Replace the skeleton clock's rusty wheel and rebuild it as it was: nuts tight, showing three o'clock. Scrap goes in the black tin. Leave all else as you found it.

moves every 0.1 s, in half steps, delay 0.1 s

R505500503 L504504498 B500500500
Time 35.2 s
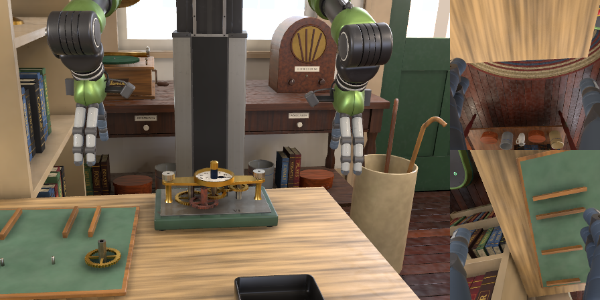C519 R431575476500600500500500400126t500425646i512574647m488574647e433489539 L555578477500600500500500600126t500575645i512426647m488426647e550486537

R502500504 B503501503
L501502498 B509505510
B518511521
B527517531
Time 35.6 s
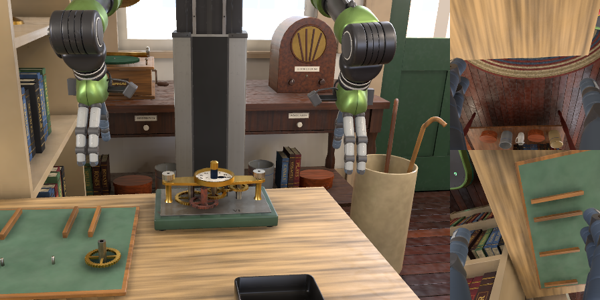C519 R434575474501600500501500400126t500425646i512574647m488574647e434489537 L557578477501600500499500600126t500575645i512426647m488426647e551485536

L508514486 B536523541
B541525546
B544525548
L499516477500500500500 B545525550
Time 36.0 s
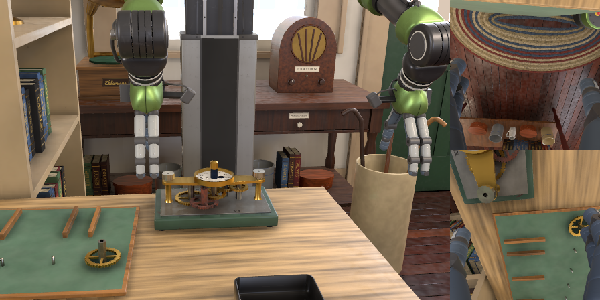C519 R465574455500600500513500401126t500425646i512574647m488574647e454487517 L587578473500600500487500599126t500575645i512426647m488426647e570483529

R495506494 L498508486e489518512 B545525550
Re492506504 L501504496e490520510 B542524548
R503500502 L504504501e490516510 B538522543
L498500506e494510505 B532520536
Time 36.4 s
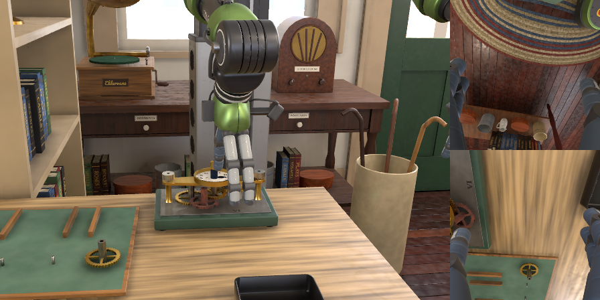C519 R502576433500600501527501404126t500425646i512574647m488574647e481488496 L621579468500600500473500596126t500575645i512426647m488426647e595485524

L492492511500500500500e495508504 B525515528
B516508518
B506502508
hold
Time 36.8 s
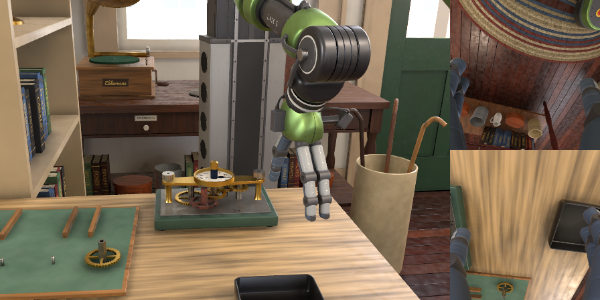C519 R523576425499600500534501406126t500425646i512574647m488574647e499490486 L639580468499600500466500594126t500575645i512426647m488426647e610488525

hold
R498496506
L504502505
hold
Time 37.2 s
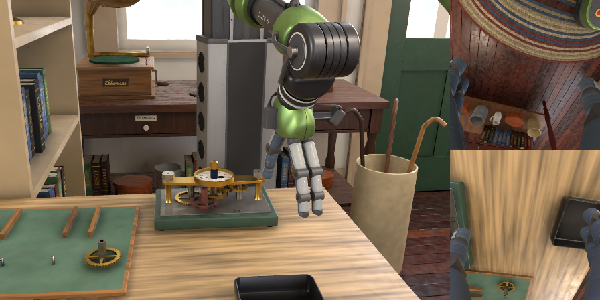C519 R521575427500600500534500406126t500425646i512574647m488574647e499489486 L636578470500600500466500594126t500575645i512426647m488426647e609488525

hold
hold
hold
hold
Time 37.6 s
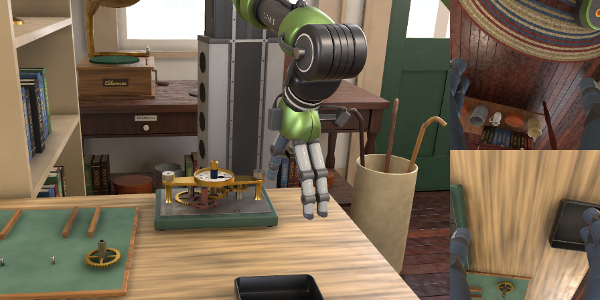C519 R522576426500600500534500406126t500425646i512574647m488574647e499489486 L638579469500600500466500594126t500575645i512426647m488426647e610488525

R487498491493510503500t500508500i500492500m500492500 L483492486493510503500t500491500i500509500m500509500
R477498474484522506500t500512500i500488500m500488500 L469488461485522504500t500488500i500512500m500512500
R457496447469542509500t500511500i500489500m500489500 L440478423473544507500t500489500i500511500m500511500
R436492427456558513500t500510499i500490499m500490499 L411468394462562512500t500489500i500511500m500511500
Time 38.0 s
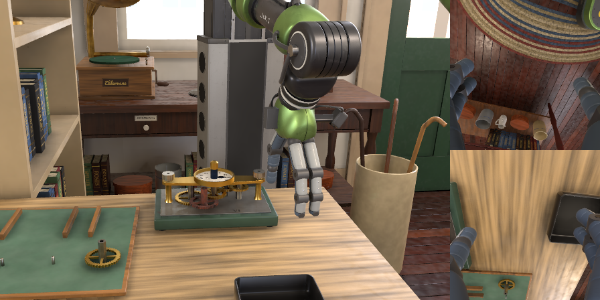C519 R520575423498600496528496404112t500435646i512564647m488564647e499490486 L635578466498600496472504596112t500565646i512436647m488436647e609488525

R412484417447578516500t500511500i500489500m500489500 L373454372453584513500t500489500i500511500m500511500
R394476414440594516500t500511500i500489500m500489500 L344442364446600513500t500489500i500511500m500511500
R381472429439606513500t500512500i500488500m500488500 L317436371445612512500t500489500i500511500m500511500
R375470448441612510500t500511500i500489500m500489500 L301434387446620510500t500489500i500511500m500511500
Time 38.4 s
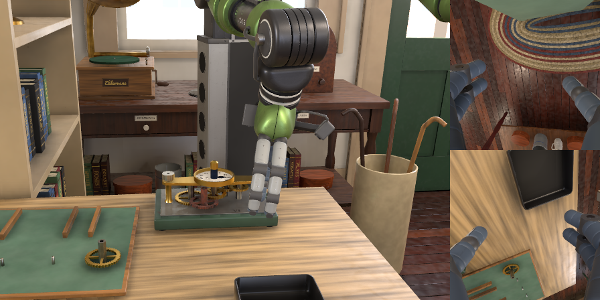C519 R506573409483594472488469406087t500448646i512551647m488551647e492498490 L616571445484596475515528595086t500552646i512449647m488449647e599491523

R374472476446614503500t500511500i500489500m500489500 L289436413450626508500t500489500i500511500m500511500
R377476500450616498500t500511500i500488500m500488500 L284442441453630503500t500489500i500511500m500511500
R380486530454618492500t500512500i500488500m500488500 L283454473457632499500t500489500i500512500m500512500
R386494553458618487500t500512500i500488500m500488500 L286466500460634494500t500488500i500512500m500512500
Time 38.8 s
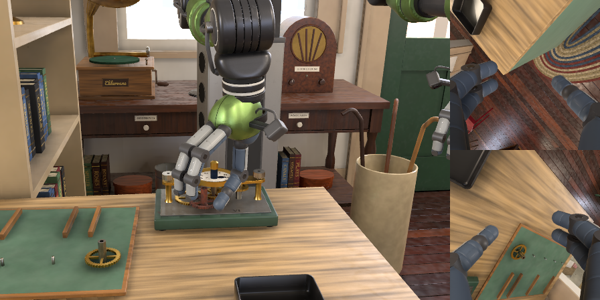C519 R486568404460584464439446442059t500461646i512537647m488537647e484508499 L582561430460586469567550554060t500539646i512462647m488462647e585496524

R396506580462620480500t500502500i500499500m500499500 L294480530464634489500t500495500i500504500m500504500
R408514601466618476500t500511497i500491498m500491498 L304494554466634486500t500489497i500509498m500509498
R424524623471618469500t500504500i500496500m500496500 L321512578468634480500t500496500i500504500m500504500
R437528639474618464500t500510497i500492498m500492498 L335524596469634475500t500490497i500508498m500508498
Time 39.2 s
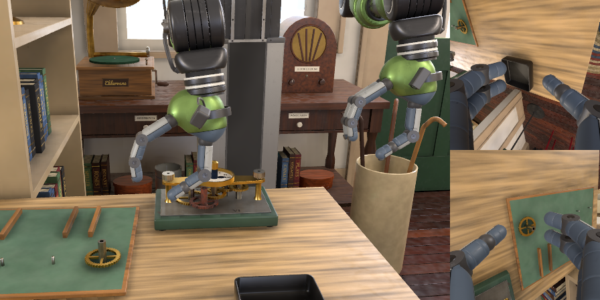C519 R469569416449583477415448503039t500472645i512528646m488528646e476519514 L549557434449585487586549485038t500527645i512472646m488472646e572503529

R455530652477616459500t500522492i500482495m500482495 L355538613471632469500t500478492i500518495m500518495
R472530662478614455500t500505499i500496499m500496499 L372546624470630463500t500495499i500504499m500504499
R492526669482612450500t500492503i500504502m500504502 L393554632470630459500t500508503i500495502m500495502
R507520669482610446500t500487505i500509503m500509503 L411556635468626455500
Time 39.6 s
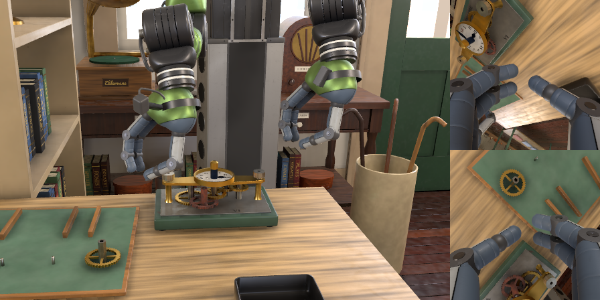C519 R461574440461592496426471561016t500485642i512518644m488518644e472528536 L525563451463593506558529423015t500515642i512483644m488483644e562512542

R520506657484602447500 L430552629470618456500
R528496640484590450500 L447544615470606459500
R528490609487570459500 L465532590474584467500
R525490579492550467500 L479522564480560476500
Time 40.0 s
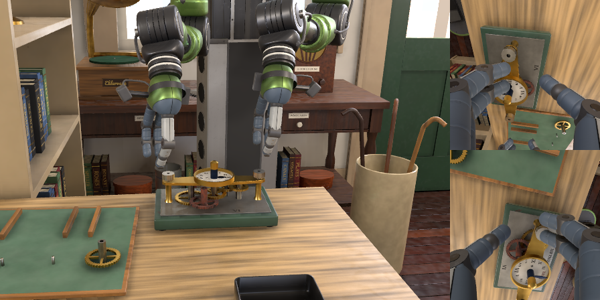C519 R464575465489599501465495594033t500474645i512525646m488525646e473530563 L514571471491599506503506400033t500526645i512475647m488475647e558522560

R517492544497530480500 L490514537489536485500
hold
hold
hold
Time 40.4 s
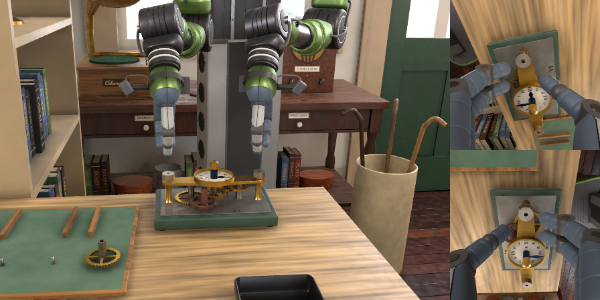C519 R467573472500600500482500598034t500474645i512525646m488525646e474529574 L513573477500600500482500402034t500526645i512475647m488475647e559525568

hold
hold
hold
R502502504
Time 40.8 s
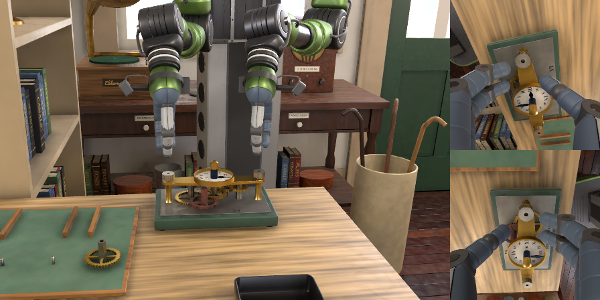C519 R467573472500600500482500598034t500474645i512525646m488525646e474529575 L512573477501600500482500402034t500526645i512475647m488475647e560525568

R504502505 L502502504
L502502504
hold
hold
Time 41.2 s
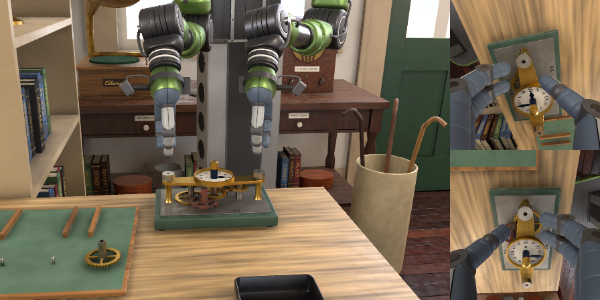C519 R467574472500600500482500598034t500474645i512525646m488525646e474529575 L513573477500600500482500402034t500526645i512475647m488475647e560525569

R502518504498506499500t500501500 L502518504499506502500
R502536501497514500500t500504499i500497500m500497500 L505536503499514502500t500496499i500503499m500503499
R502558501499520502500t500501500i500501500m500501500 L506558502499520502500t500501500i500501500m500501500
R503566500499520502500i500499500m500499500 L506566502499520502500t500497500i500502500m500502500
R504562501500516500500 L504564501500516500500t500501501i500500501m500500501
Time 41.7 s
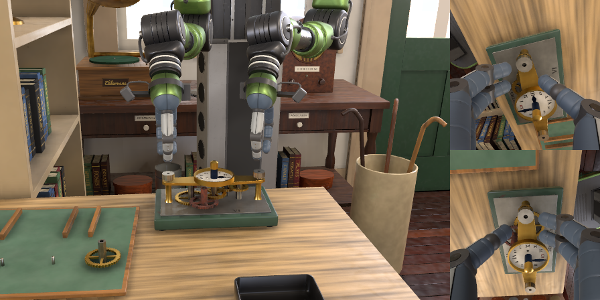C519 R467578472500600500487500599030t500476645i512524646m488524646e474529576 L513578477500600500476500403031t500524645i512476646m488476646e561525569

R504552501 L502552501
R502534501t500499500 L502534501t500501500
hold
hold
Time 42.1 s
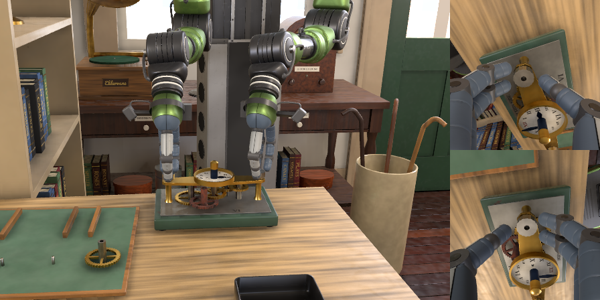C519 R468587472500600500494500600031t500475645i512524646m488524646e474529576 L513586477500600500470500405031t500525646i512476647m488476647e561525569

Rt500504500i500496500m500496500 Lt500496500i500505500m500505500
Rt500505500 Lt500495500i500506499m500506499
Rt500505500i500496500m500496500 Li500506499m500506499
Rt500505500i500496500m500496500 Lt500495500i500506500m500506500
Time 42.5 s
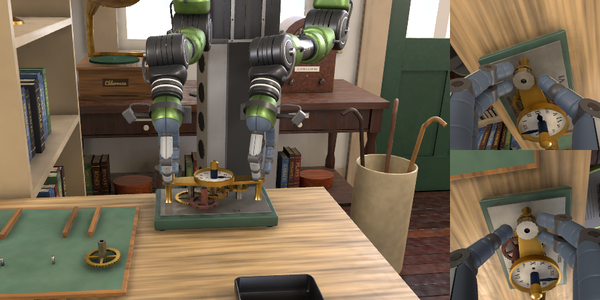C519 R468587472500600500494500600026t500478645i512521646m488521646e474529576 L513587477500600500470500405025t500522645i512480647m488480647e561525569

Rt500505500i500496500m500496500 Lt500495500
Rt500505500i500495500m500496500 Lt500495500i500505500m500499500
Rt500501500i500499500m500500501 Lt500498499i500502499m500502499
Rt500503498i500498499m500498499 Lt500495498i500504498m500505498
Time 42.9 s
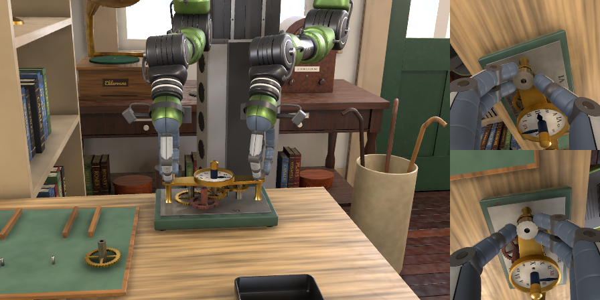C519 R468587472500600500494500600019t500482646i512518647m488518647e474529576 L513587477500600500470500405018t500518646i512484647m488483647e561525569

Rt500506497i500495498m500495498 Lt500493497i500506498m500508498
Rt500509496i500493497m500493497 Lt500494498i500504498m500506498
Rt500508497m500494498 Li500505498
Ri500494498 Lt500494498
Lm500506498
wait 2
Li500506498
Lt500493497
R502498501 L500500500
Lm500507498
Lt500493498
hold
Lt500492498i500507498m500508498
hold
Lm500508497
R502498501500478500500 L500500500499478502500
R502500501500440500500 L502500501499440502500
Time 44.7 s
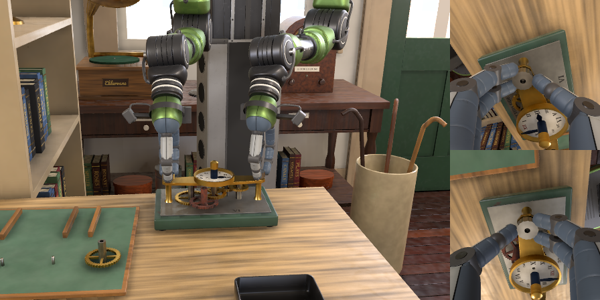C519 R468587472500600500494500600017t500483645i512517646m488517646e474529576 L513587477500600500470500405016t500517645i512484647m488483647e561525569

R503500502500402500500 L502500501500402500500
R503498502499374502500 L502500501500374500500
R503498502497356500500 L502502501498356499500
R503498502498348499500t500506498i500495498m500495498 L502500501498348499500
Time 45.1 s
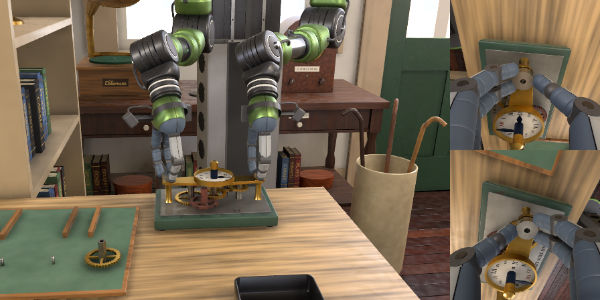C519 R468587472499600501447499584017t500483645i512517646m488517646e475529572 L514587477499600501520501402016t500517645i512484647m488483647e558524567

R503498502498344499500t500505499i500495499m500496499 L502500501498342499500
R503498502498342499500t500506498 L502500501498342499500
R503498502500352497500t500507498i500494498m500495498 L503500502500352497500
R502498501501394498500i500493498m500494498 L503500502500394497500
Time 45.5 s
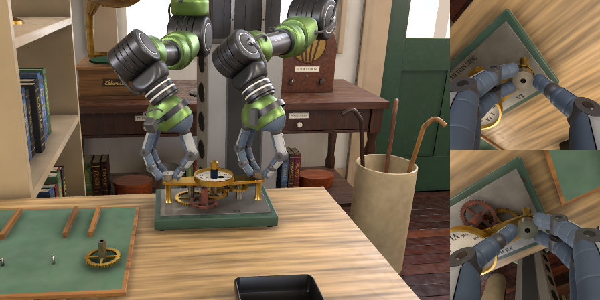C519 R468587472499600499401499516017t500483645i512518647m488517646e473530561 L514587477498600500586501450016t500517645i512484647m488484646e549518557

L502500501500440497500
R502500501 L502500501
R502500501500494500500
hold
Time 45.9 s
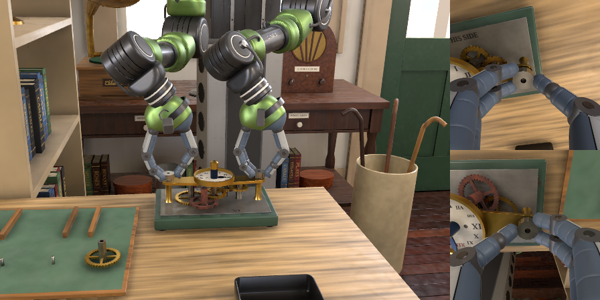C519 R468587473500600500402500481017t500484645i512518647m488517646e471530554 L514587477500600499599500483016t500517645i512484647m488484646e544512550

hold
Lm500507498
R503500500499506502500t500503499i500497499m500497499 L503500500500506500500t500496499i500503499m500503499
R503500500499518502500t500499500i500501500m500501500 L503500500500518500500t500501500i500499500m500499500
R501500498500554503500t500498500i500502500m500502500 L503500500500552500500t500502500i500498500m500498500
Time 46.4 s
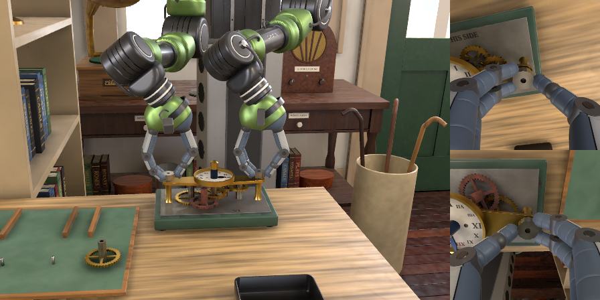C519 R468587473501600500402501480017t500484645i512518647m488518647e471530554 L514587477500600499599500483017t500517646i512484647m488484646e544512550

R501500498502592501500t500497500i500503500m500502500 L501502498500590500500t500503500i500498500m500497500
R500500500500626500500t500497500i500503500m500502500 L500502500500624500500t500504500i500497500m500496500
R500500500500644500500i500502500 L502502501500642500500m500497500
R499500502498652499500 L500500503498652499500i500499499
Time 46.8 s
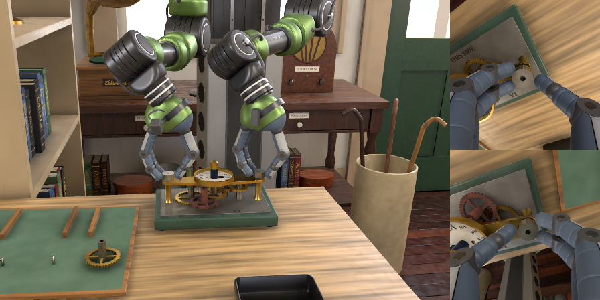C519 R468587472500600500402500519023t500481645i512521647m488521647e472530559 L514587477499600500585501447024t500521646i512480647m488480647e548517556

R499500502497654500500t500503501i500495500m500495500 L500500503497654500500t500495500i500506499m500505500
R499500502497648500500t500504501m500494500 L499500502497648500500
R498500499497640500500t500505500i500494500m500494500 L500500500497640500500t500495500i500505500m500505500
R500498497494608501500t500501500i500494500m500494500 L500500497494610501500t500499500i500501500m500505500
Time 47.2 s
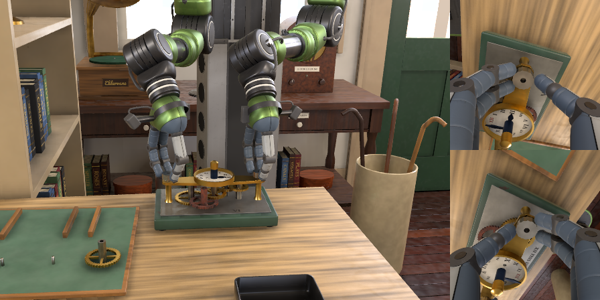C519 R468587472500600502448498585020t500481646i512519647m488518647e475530571 L513587477500600501518501402020t500519646i512482646m488482647e557523566

R500500497494568501500t500503499i500499499m500498499 L500500497494568501500t500497499i500502499m500501499
R501500498496508499500t500506497i500497498m500496498 L501502498497506500500t500494498i500505499m500504499
R503500500498448499500t500509496i500494497m500493497 L503502500500448500500t500491497i500507498m500507498
R503500502500402500500t500510496i500492497m500491496 L504502501500402500500i500508497m500508497
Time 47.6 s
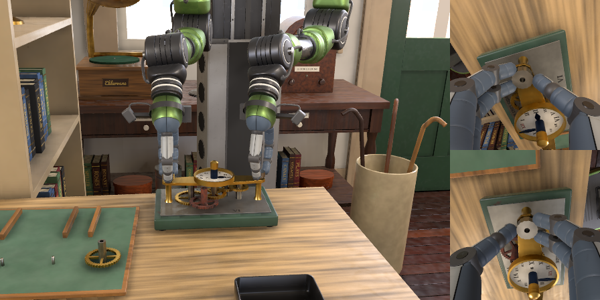C519 R468587472500600500491500600018t500483646i512518647m488517647e474529575 L513587477500600500473500404018t500517646i512482647m488483647e561525569

R504500501499372502500m500492497 L504502501500372500500
R506500502497354500500 L506502502498356499500
R505498503498346499500t500509497 L505500503498346499500
R505498503498342499500 L505500503498344499500
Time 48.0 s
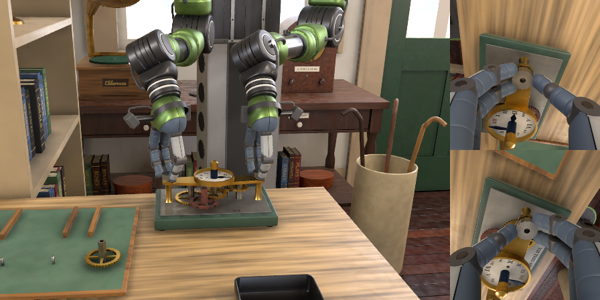C519 R468587472499600501437499578016t500483645i512517646m488516646e475530570 L513587477499600501532501405016t500516645i512483646m488484646e556523565

R503498502498342499500 L505500503498342499500
R503498502500358497500t500506499i500495499m500495499 L505500503498358499500t500495498i500504499m500504499
R503498502501400498500t500501500i500499500m500499500 L503500502500400497500t500499500i500501500m500501500
R503498502501446498500t500499500i500501500m500501500 L503500502t500501500i500499500m500499500
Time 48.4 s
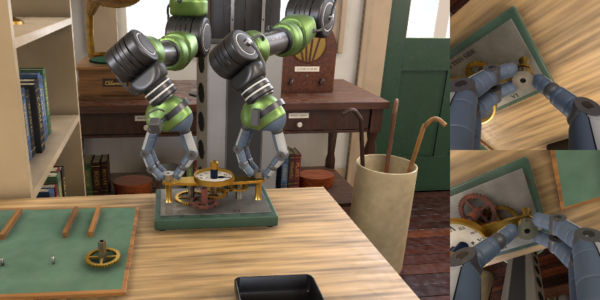C519 R468587472499600499400499504016t500484645i512517647m488517647e472530558 L514587477499600500592501461016t500517645i512483646m488484646e547515554

Rt500497499i500502499m500502499 L503500502500478500500t500503500i500498500m500498500
Rt500496499i500503499m500503499 Lt500504500i500497500m500497500
Li500497500m500497500
Rt500498500i500502500 Lm500497500
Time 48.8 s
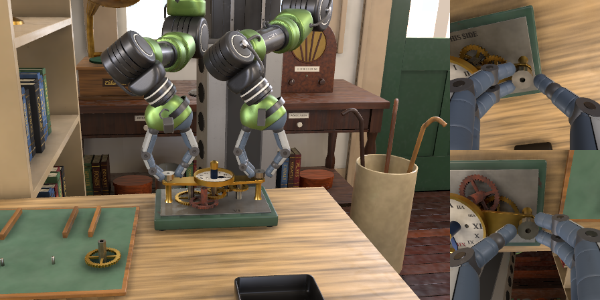C519 R469587473500600499402500480022t500481645i512520646m488520647e471530554 L514587477500600499599500484022t500520645i512480647m488481647e545512550

hold
R500502500500514500500 L499502502500514500500m500499500
R500502500500556500500 L497502500500558500500t500501500i500501500
R500502500500602500500 L497502500500604500500
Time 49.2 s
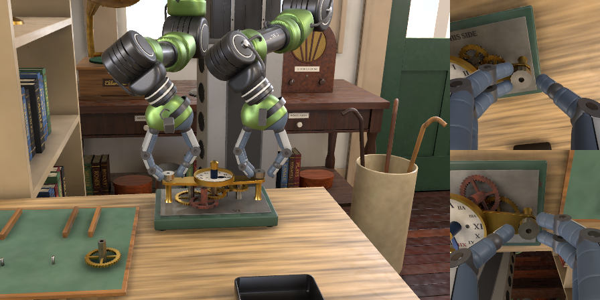C519 R469587472500600500402500481025t500479645i512521646m488521646e471530554 L514587477500600499599500483026t500521646i512478647m488478647e545512550

R500500503500636500500 L499500502500636500500t500501500
R500498503498650499500t500499500 L502498501498650499500i500499500
R500498503498656499500 L502498501497654498500i500499500
R500500500497654500500t500503500i500496500m500496500 L500500500496654499500t500495500i500505500m500506500
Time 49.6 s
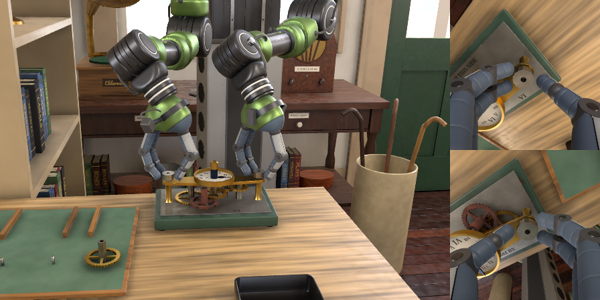C519 R468587472499600501409499542026t500479645i512521646m488521646e473530563 L513587477499600501570502428027t500522646i512479647m488478647e551519560

R500500497497646500500 L498500499496646499500
R498500496496636499500i500496500m500496500 L498500499497636500500t500495500i500505500m500506500
R500498497494600501500t500499500i500496500m500496500 L500500497496602502500t500499500i500505500m500506500
R501500498i500496500m500501500 L501500498496558502500t500497499i500503499m500502499
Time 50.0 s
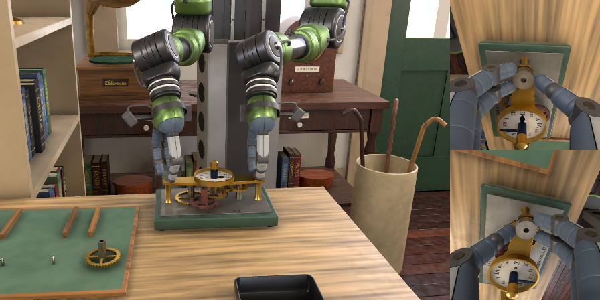C519 R468587472500600502468498595020t500481645i512518646m488518646e474529573 L513587477500600501496501400019t500519646i512482647m488483647e559524568

R503500500497494500500t500500501i500499500m500499500 L503500500497494500500t500494498i500505498m500504498
R504502501500438500500t500504499i500498499m500496499 L504502501500438500500t500491497i500508497m500507497
R504502501500394500500t500508498i500495498m500493498 L504502501500394500500t500492497
R504500501500368500500 L504500501500368500500t500491497i500508498m500508498
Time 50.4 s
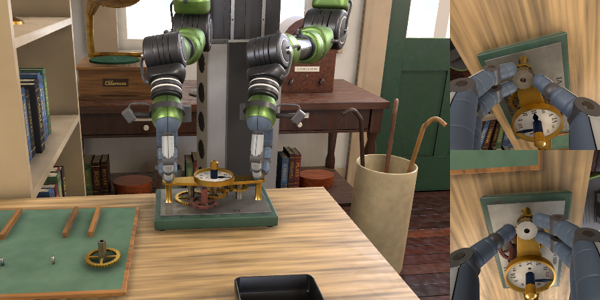C519 R468587472500600500481500598019t500481645i512517647m488518647e474529575 L513587477500600500483500401017t500517645i512483647m488484647e560525568

R504500501498354499500t500506498i500495498 L506500502498352499500
R505500503498346499500i500494498m500495498 L506500502498346499500
R505500503500342497500 L505500503498342499500m500507497
R505498503500342497500 L505500503498342499500
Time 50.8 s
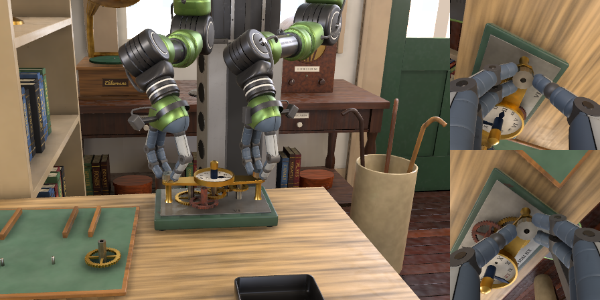C519 R468587472498600500420499559017t500483645i512516646m488516646e474530567 L513587477499600501555501416016t500517645i512483647m488485647e553521562

R505498503500364497500 L505500503500364497500
R503498502501408496500 L505500503500410497500
hold
hold
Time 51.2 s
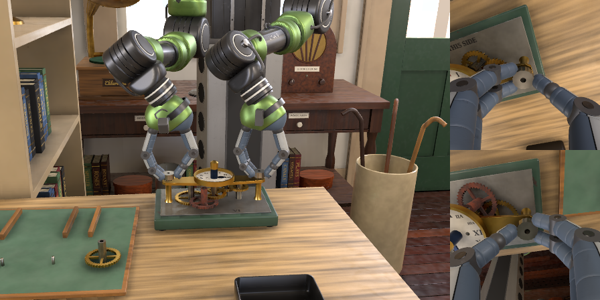C519 R468587472500600499401499488017t500483644i512516646m488517646e471530555 L514587477500600500597500477016t500517645i512483647m488485647e545513551

L503500502
hold
Rt500504499i500496499 Lt500493498i500506498m500506498
R504500501500506503500t500502499i500498499m500498499 L503500502500504500500t500498499i500503499m500502499
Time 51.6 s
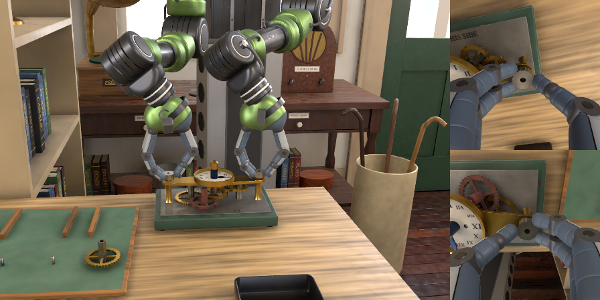C519 R468587472501600499402501480017t500483644i512516646m488517646e471530554 L514587477500600499599500483016t500516645i512483647m488484647e544512550

R504498501500516503500t500499500i500501500m500501500 L503500502500514500500t500501500i500499500m500499500
R504500501499548502500t500498500i500502500m500502500 L502500501500548500500t500502500i500498500m500498500
R503500500500586500500t500497500i500502500m500502500 L502500501500586500500t500503500i500497500m500497500
R502500501500622500500i500502500 L499502502500622500500t500504500i500497500m500496500
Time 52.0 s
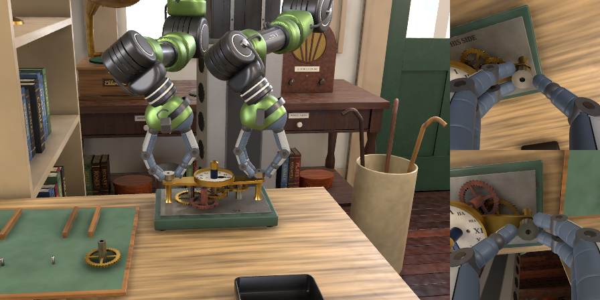C519 R469587472500600499400500493021t500482645i512518646m488520647e471530555 L514587477500600500596500471020t500518645i512480648m488482647e545513551

R500500503501642498500 L500500503498642499500
R500500503498652499500 L499500502497652500500
R499500502498654499500t500501501i500497500m500496500 L500500500497654500500t500497500i500506499m500504500
R499500502497650500500t500503501i500495500m500495500 L498500499497648500500t500495500i500508499m500506500
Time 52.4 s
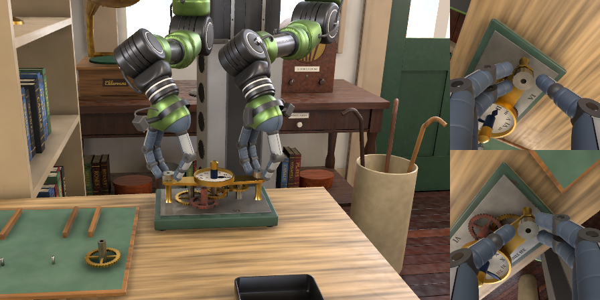C519 R468587472499600501423499563024t500480645i512520646m488521647e474530565 L514587477500600501549501413026t500521645i512478648m488479647e552521562

R498500499496642499500i500501500m500495500 L498500499497642500500t500495500m500506500
R501500498496614499500t500504500i500502500m500495500 L497498498494614501500t500501500i500506500m500506500
R501500498496572499500t500499500m500495500 L500498497494572501500t500498499i500502499m500502499
R501498498497514500500t500503499i500497499m500498499 L501500498496514502500t500494498i500504498m500504498
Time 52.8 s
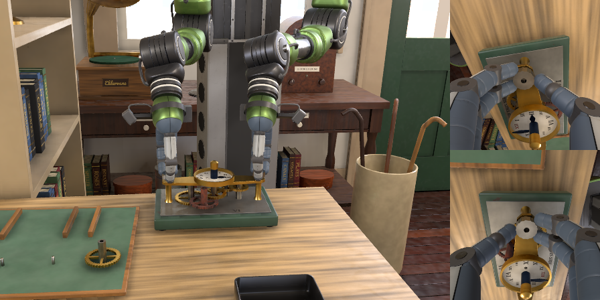C519 R468587472500600501485499599019t500482646i512520647m488516647e474529575 L513587477500600501479501402019t500519646i512483648m488484648e560525568

R502500501499454502500t500506498i500494499m500496498 L503500500500454500500t500491497i500507497m500506497
R502502501499406502500t500505498 L504500501500406500500t500491497i500509497m500508497
R503502502499374502500t500505498 L504500501500374500500t500493498i500507498m500507498
R503500502498356499500t500506498i500495499m500496499 L504500501498356499500
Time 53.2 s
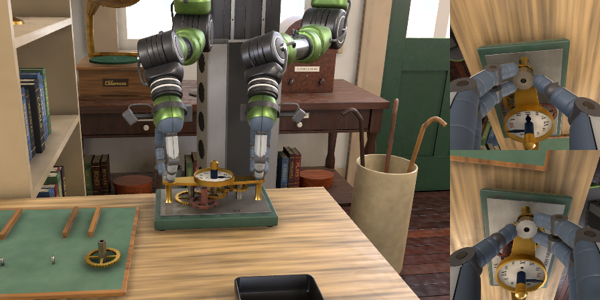C519 R468587472499600501464499593017t500483645i512518647m488516647e474529574 L513587477500600501501501400016t500517645i512484647m488484647e559525568

R503500502498346499500i500494498m500495498 L504500501498346499500
R503500502500342497500t500507498 L506500502498344499500
R503500502500340497500t500508497i500493498m500494498 L505500503498342499500t500492497m500508497
R504498501500350497500t500505498i500495499m500496499 L505500503498354499500t500494498i500505498m500505498
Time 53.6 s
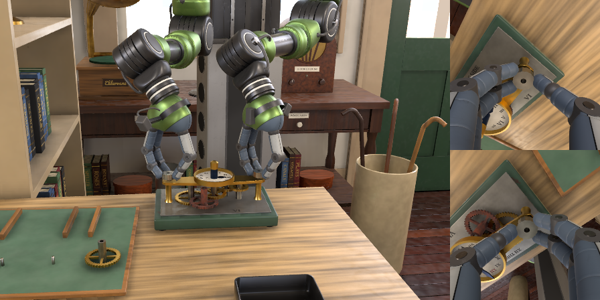C519 R468587473498600500407499537016t500483645i512518646m488515646e474530565 L514587477499600500574501433016t500517645i512484647m488484647e551520560

R504498501500392497500t500501500i500499500m500499500 L505498503500396497500t500499500i500502500m500502500
Rt500499500i500501500m500501500 L503498502501442498500t500501500i500499500m500499500
Rt500497500i500502500m500502500 Lt500503500i500498500m500498500
Rt500496500i500503500m500503500 L503500502500492500500t500504500i500497500m500497500
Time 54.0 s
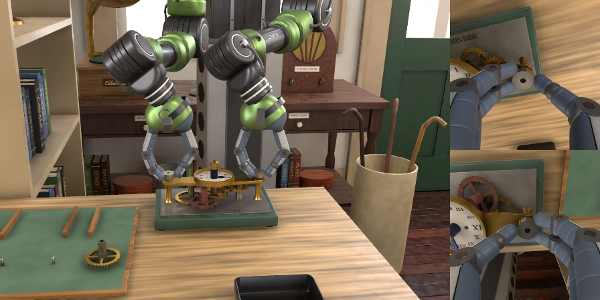C519 R468587473500600499402500482019t500482645i512519647m488518647e471530555 L514587477500600500598500482019t500518645i512483647m488482647e545513551

Lt500504500i500496500m500497500
Rm500501499 Lt500502500m500497500
hold
R500502500500510500500m500499499 L499502502500512500500
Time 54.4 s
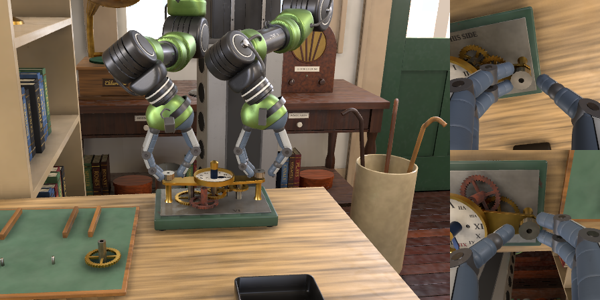C519 R469587472500600499402500481025t500479645i512522647m488521647e471530554 L514587477500600499599500484026t500522645i512479647m488479647e545512550

R500502500500550500500 L499502502500552500500m500500499
R500500500500598500500 L500502500500598500500i500500499
R500500503500634500500m500498500 L500500500500634500500
R502498504498650499500 L502500501498650499500
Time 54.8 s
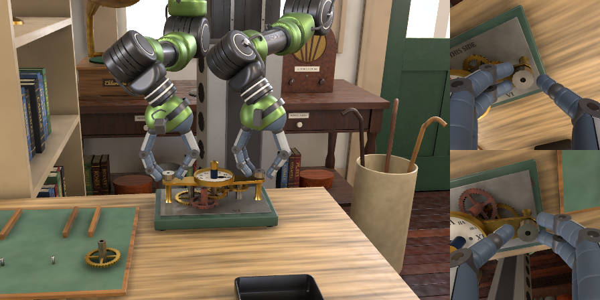C519 R468587472499600500401499511025t500479645i512522647m488521646e472530557 L514587477499600500589501455027t500522645i512479647m488479647e546515553

R500500503498654499500 L500498503497654500500
R500500500498654499500t500504501i500494500m500495500 L500500500497654500500t500495500i500505500m500505500
R498500499497648498500t500504500 L498500499497648500500
R500500497496638499500t500505500i500494500m500495500 L498500496496640499500t500495500m500505500
